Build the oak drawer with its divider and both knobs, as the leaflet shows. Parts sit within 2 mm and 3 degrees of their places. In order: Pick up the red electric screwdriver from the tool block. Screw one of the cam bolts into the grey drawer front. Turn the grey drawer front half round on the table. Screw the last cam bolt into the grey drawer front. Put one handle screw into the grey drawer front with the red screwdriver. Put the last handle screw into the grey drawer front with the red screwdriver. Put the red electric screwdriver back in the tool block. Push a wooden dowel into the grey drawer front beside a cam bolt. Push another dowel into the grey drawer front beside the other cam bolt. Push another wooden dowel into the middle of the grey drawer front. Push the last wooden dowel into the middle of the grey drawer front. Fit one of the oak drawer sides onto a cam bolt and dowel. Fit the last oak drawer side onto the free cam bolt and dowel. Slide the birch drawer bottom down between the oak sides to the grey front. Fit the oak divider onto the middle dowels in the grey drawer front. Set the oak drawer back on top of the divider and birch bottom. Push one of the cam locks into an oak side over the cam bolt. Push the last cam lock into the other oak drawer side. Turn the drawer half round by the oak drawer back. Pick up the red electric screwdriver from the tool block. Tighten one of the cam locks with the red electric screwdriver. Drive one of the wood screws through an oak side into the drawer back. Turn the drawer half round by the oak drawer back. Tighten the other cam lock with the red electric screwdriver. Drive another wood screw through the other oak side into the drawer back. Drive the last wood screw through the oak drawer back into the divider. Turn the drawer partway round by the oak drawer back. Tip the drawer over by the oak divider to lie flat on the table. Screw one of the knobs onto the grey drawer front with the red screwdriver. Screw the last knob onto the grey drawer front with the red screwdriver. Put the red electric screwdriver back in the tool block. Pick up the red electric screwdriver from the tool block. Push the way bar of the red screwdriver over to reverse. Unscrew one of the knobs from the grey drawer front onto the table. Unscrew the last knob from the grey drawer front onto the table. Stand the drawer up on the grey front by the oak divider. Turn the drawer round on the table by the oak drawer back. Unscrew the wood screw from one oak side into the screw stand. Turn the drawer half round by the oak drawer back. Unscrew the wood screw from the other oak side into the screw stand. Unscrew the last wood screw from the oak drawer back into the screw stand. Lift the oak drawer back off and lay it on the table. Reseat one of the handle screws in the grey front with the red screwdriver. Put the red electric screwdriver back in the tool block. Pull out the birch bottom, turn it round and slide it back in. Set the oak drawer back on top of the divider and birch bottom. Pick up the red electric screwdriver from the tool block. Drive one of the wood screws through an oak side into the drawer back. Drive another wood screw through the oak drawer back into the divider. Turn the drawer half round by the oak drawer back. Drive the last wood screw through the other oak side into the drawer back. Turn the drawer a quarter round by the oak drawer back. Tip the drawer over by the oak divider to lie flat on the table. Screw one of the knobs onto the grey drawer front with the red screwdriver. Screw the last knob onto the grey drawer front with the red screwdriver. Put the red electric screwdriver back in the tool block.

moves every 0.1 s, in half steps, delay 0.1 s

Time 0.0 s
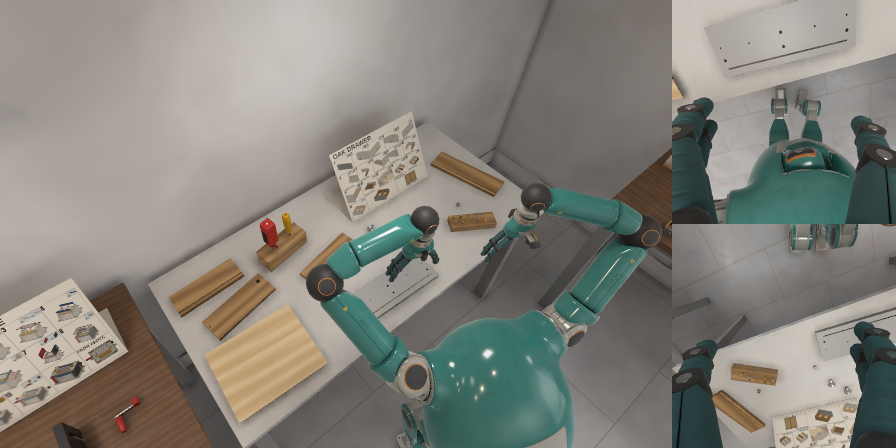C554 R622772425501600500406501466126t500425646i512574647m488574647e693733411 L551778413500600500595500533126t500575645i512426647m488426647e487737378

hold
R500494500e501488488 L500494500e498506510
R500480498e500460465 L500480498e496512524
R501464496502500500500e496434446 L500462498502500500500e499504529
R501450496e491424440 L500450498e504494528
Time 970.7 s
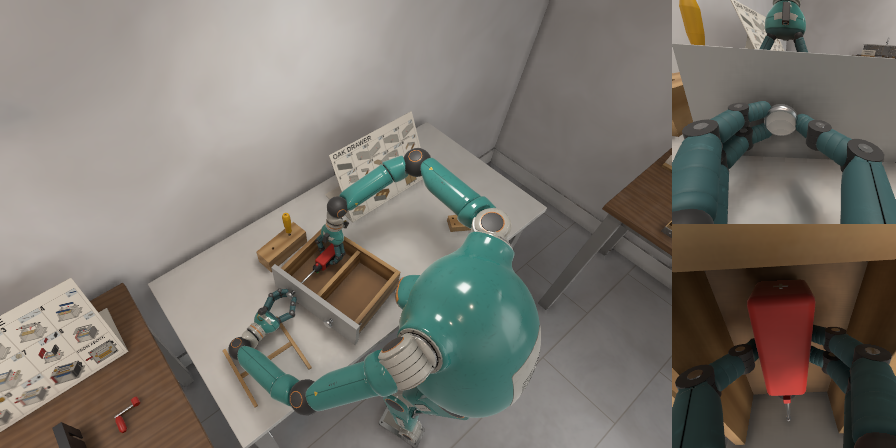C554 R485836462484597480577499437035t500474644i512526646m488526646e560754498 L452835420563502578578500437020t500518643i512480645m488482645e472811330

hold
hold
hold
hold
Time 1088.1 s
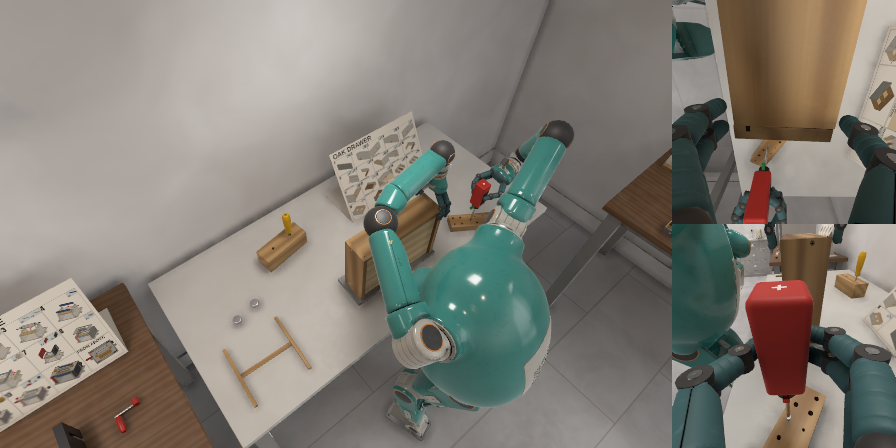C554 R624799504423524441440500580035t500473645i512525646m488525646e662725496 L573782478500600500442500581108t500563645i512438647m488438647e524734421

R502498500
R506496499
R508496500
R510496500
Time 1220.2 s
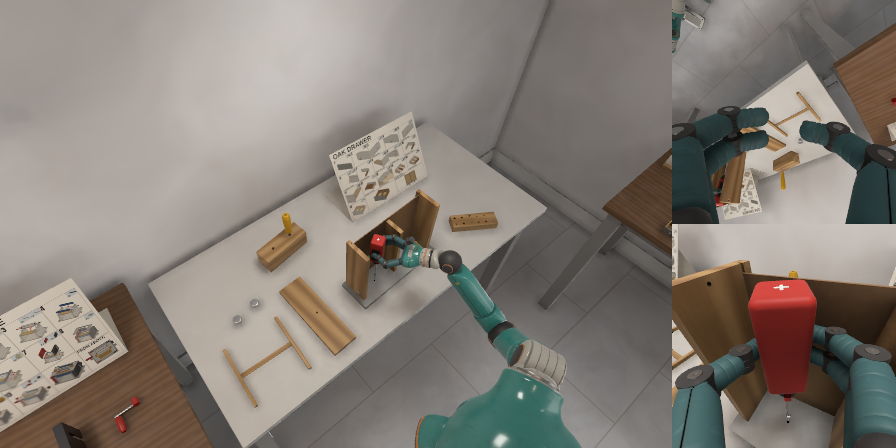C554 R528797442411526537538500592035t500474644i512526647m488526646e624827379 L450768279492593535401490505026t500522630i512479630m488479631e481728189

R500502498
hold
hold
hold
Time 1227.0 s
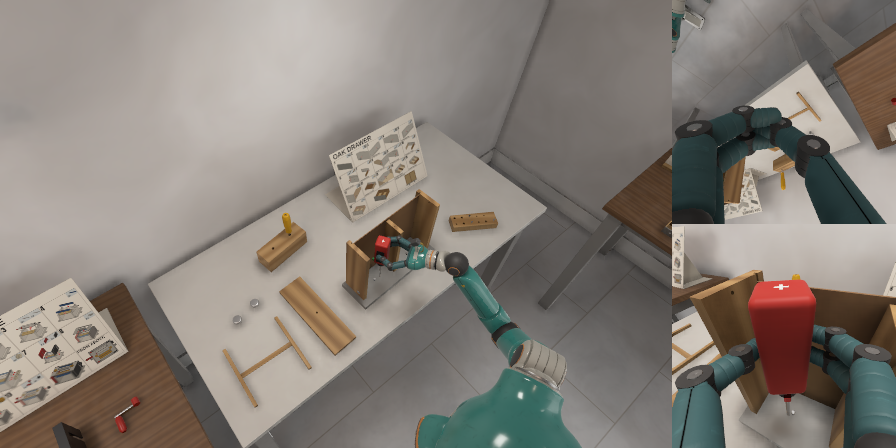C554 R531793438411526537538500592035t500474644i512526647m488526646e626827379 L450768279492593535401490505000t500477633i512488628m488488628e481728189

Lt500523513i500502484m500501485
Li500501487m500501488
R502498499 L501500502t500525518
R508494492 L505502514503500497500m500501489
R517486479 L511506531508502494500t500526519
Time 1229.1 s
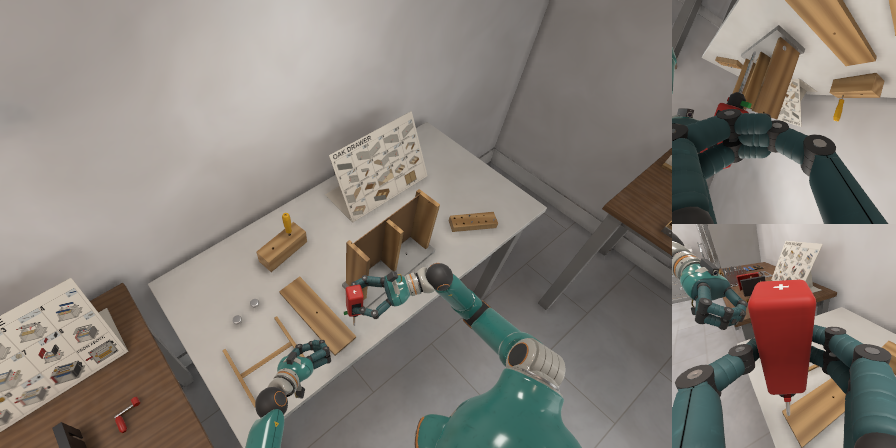C554 R507768381405525483482499598035t500474644i512526647m488526646e602815392 L477780358534548581407527523000t500473622i512483620m488483620e459736240

R491492486500494500500 L508502520507500497500i500501489
Lt500529522i500499489
Li500501489m500499490
Lt500530523i500499489
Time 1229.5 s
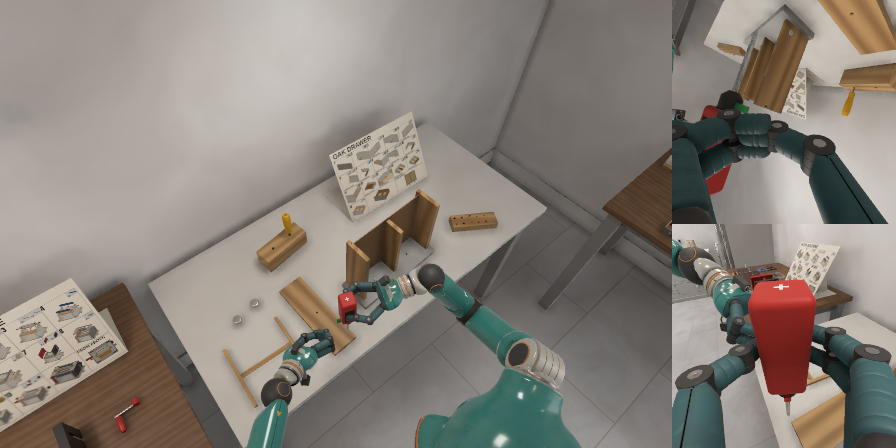C554 R502766375407525475474500596035t500474644i512526647m488526646e597814393 L480781367537540584408530526000t500473621i512482620m488483619e457741245

L496502499
L483510502t500529523m500500490
L465518508t500530523m500499490
L452526511
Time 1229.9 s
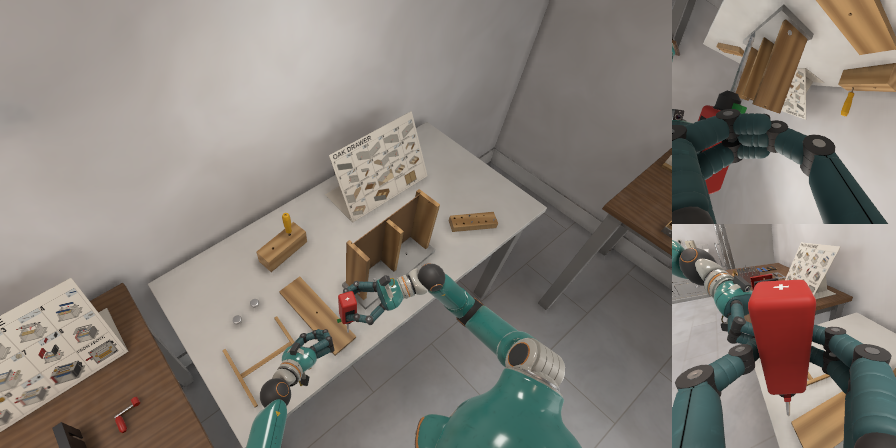C554 R502766375407525475474500596035t500474644i512526647m488526646e598814393 L480782367536540584408530526000t500473621i512482619m488482619e457743245

L448530512t500530523
R500498500 L450530511
L459524509
L476512505
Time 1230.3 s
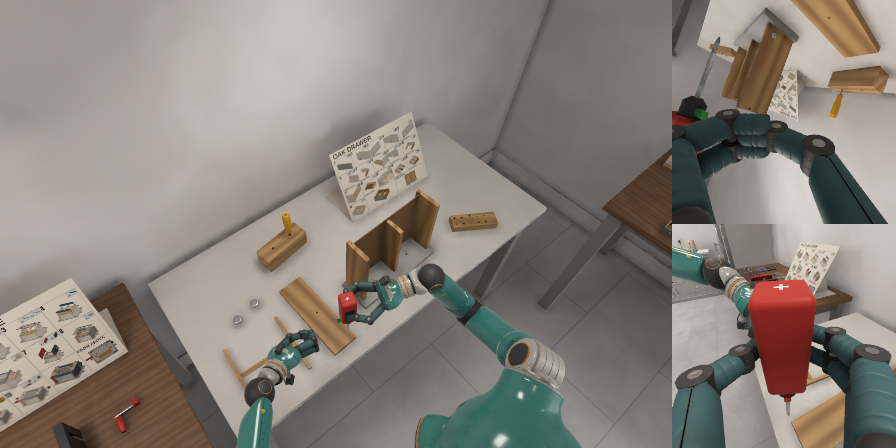C554 R502766375407525475474500597035t500474644i512526647m488526646e598814393 L469787369537540584408530526000t500473621i512482619m488482619e456751247

L493504503
Lt500530524
L500500500t500530523
Lt500525519i500499492m500499493
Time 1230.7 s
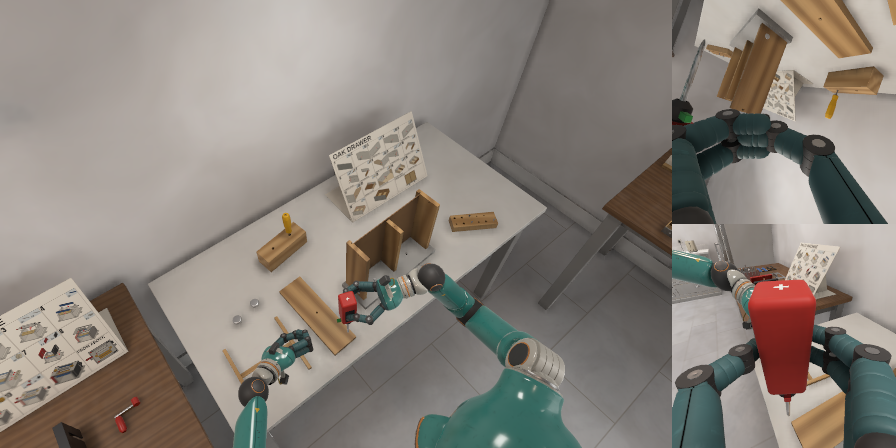C554 R502766375406525475474500597035t500474644i512526647m488526646e598814393 L465790371537540584408530526000t500472621i512482619m488482619e456753249

Lt500536525i500495502m500495503
Lt500562532i500479520m500479520
Lt500590530i500454528m500453528
Lt500592522i500440521m500440521
Lt500567494i500457506m500457506
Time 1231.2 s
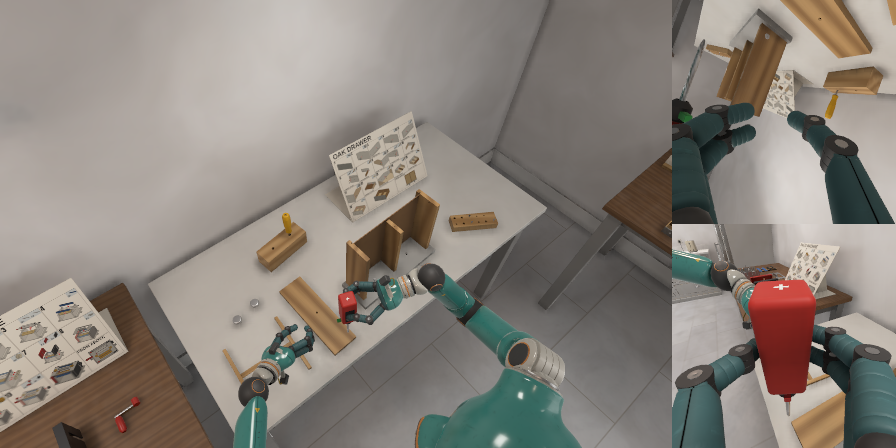C554 R502766375407525475474500597035t500474644i512526647m488526646e598814393 L465790371536540584408530526063t500533655i512453645m488453645e456753249

Lt500530490
Lt500512495i500497499
Lm500499500
L502500500i500501500m500501500
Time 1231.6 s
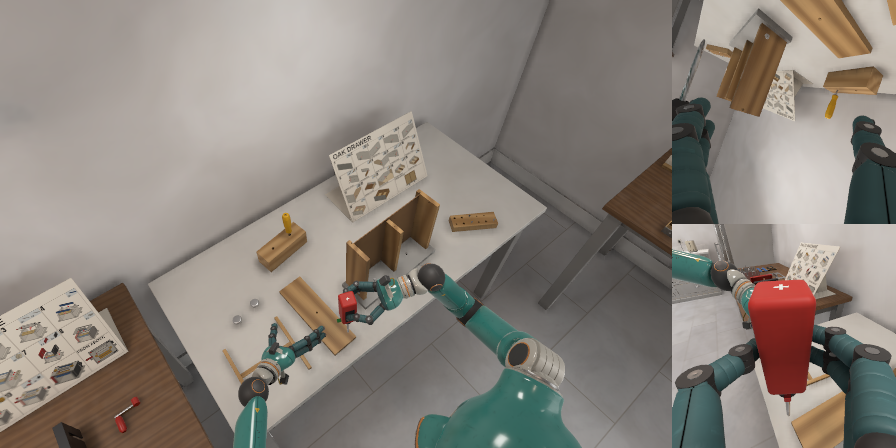C554 R502766375407525475474500597035t500474644i512526647m488526646e598814393 L465790371536540584408530526126t500578645i512423646m488423646e456753249

L509498504t500499500
L519498507i500501500
L526498510t500499500m500501500
L528496511i500501500
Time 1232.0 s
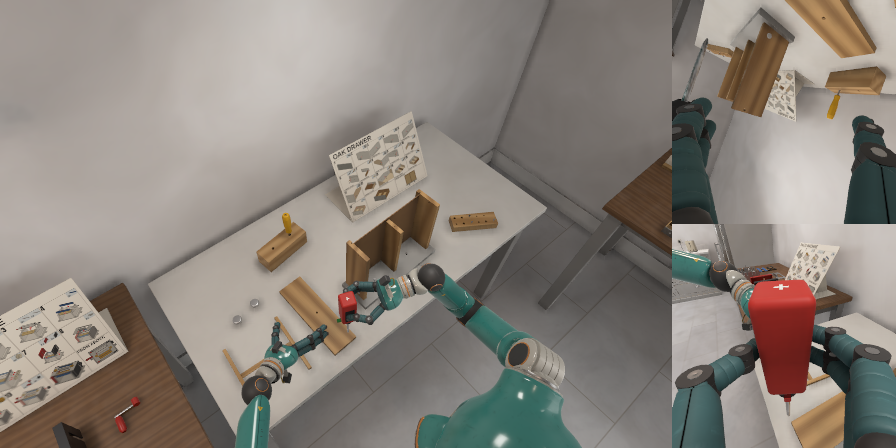C554 R502766375407525475474500597035t500474644i512526647m488526646e598814393 L468790372537540584408530526126t500576646i512425646m488425646e456752249

L526496510
L522498509
L513500505t500499500
hold
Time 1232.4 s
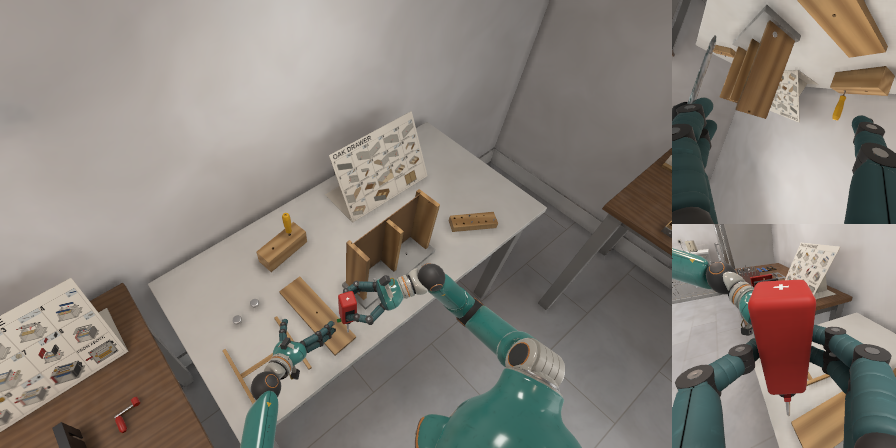C554 R502766375406525475474500597035t500474644i512526647m488526646e598814393 L473789374536540584408530526126t500576646i512426646m488426646e457750251

hold
hold
L502498500
hold
Ri500464484m500463481 L502498500
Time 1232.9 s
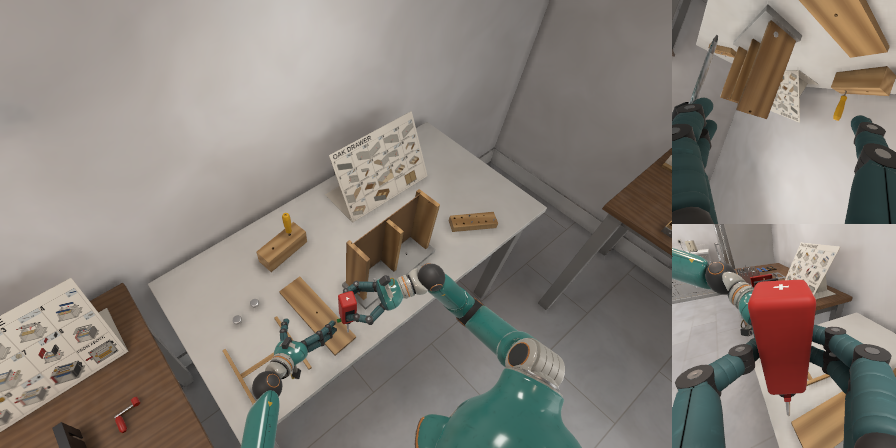C554 R502766375407525475474500597035t500474644i512526647m488526646e598814393 L473789374536540584408530526126t500575646i512426646m488426646e457750251

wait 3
L502500500
L506500501
L510500502
L512500503
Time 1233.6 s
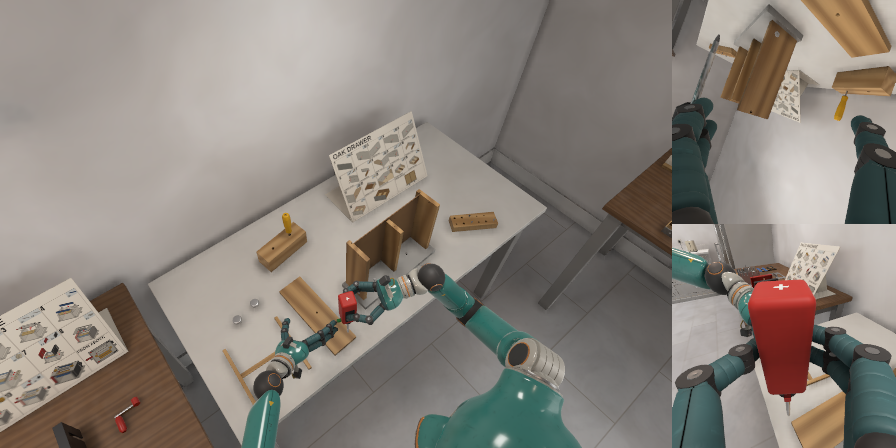C554 R502766375407525475474500597035t500474644i512526647m488526646e598814393 L474789374537540584408530526126t500575646i512426646m488426646e457750251

L512498503
L512498503
L512500503m500499500
L511500505
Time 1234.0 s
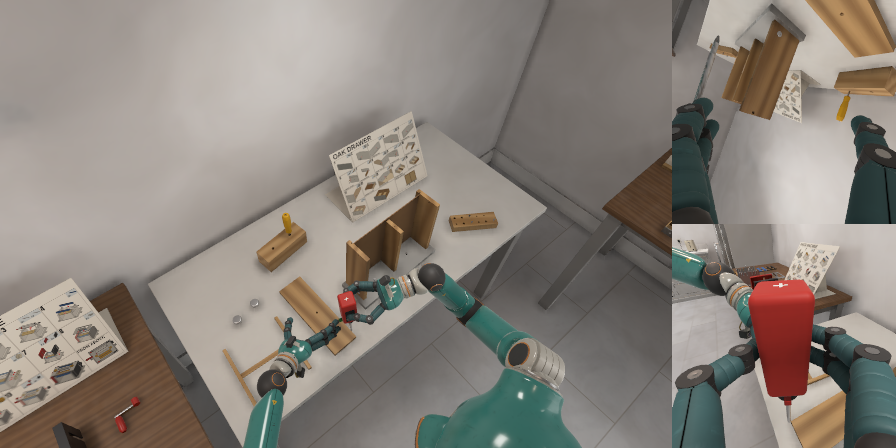C554 R502766375407525475474499597035t500474644i512526647m488526645e598814393 L476789375537540584408530526126t500575646i512426646m488428647e457749252

L509500504
Lm500497499
hold
L500498500500500500500
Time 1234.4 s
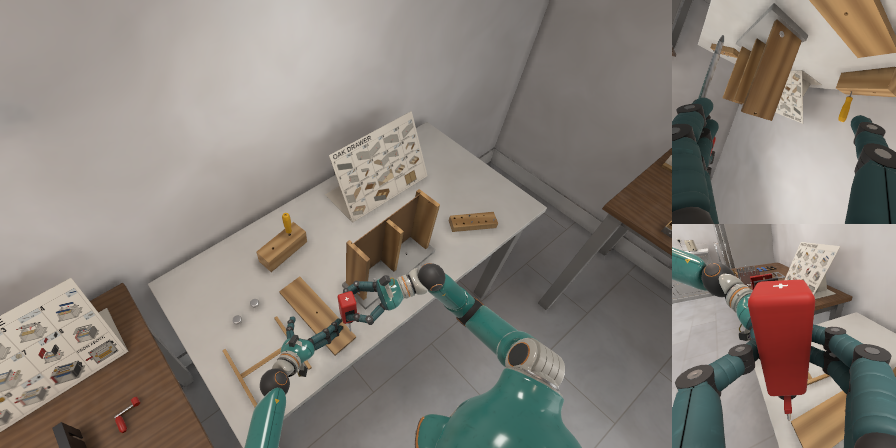C554 R502766375407525475474499597035t500474644i512526647m488526645e598814393 L478789375537540584408530526126t500575646i512426646m488427647e457749253

hold
L491500496
L470500489m500498499
L450500484m500499499
Rm500463483 L442502482
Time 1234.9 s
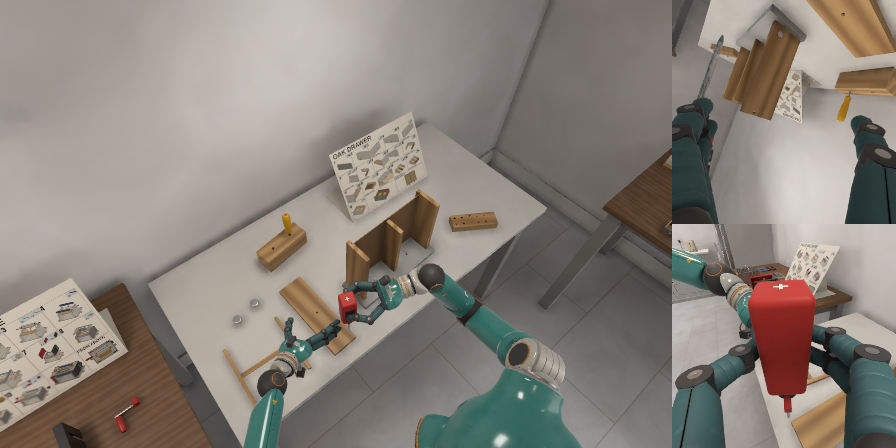C554 R502766375407525475474500597035t500474644i512526647m488526645e598814393 L476789375537540584408530526126t500575646i512426646m488426647e457749252

L454502485m500501500
L477500493
hold
hold
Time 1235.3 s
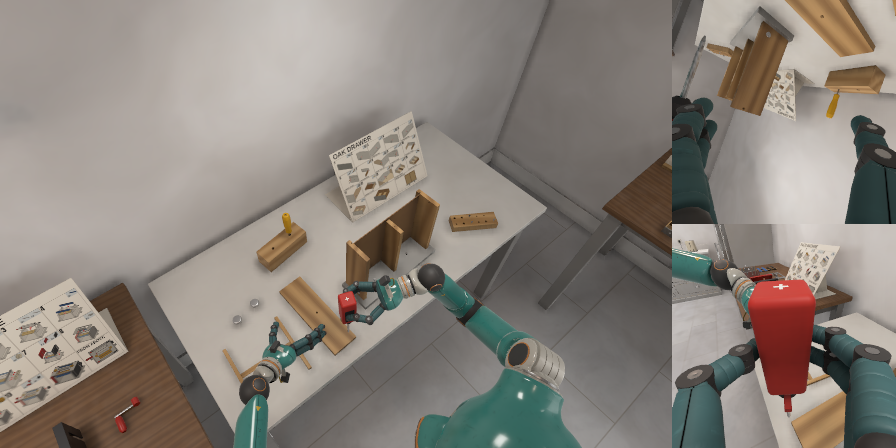C554 R502766375407525475474500597035t500474644i512526647m488526645e598814393 L466789371537540584408530526126t500575646i512426646m488426646e456752249

hold
L497496487498500501500
L495492468493498504500
L491484442488498509500
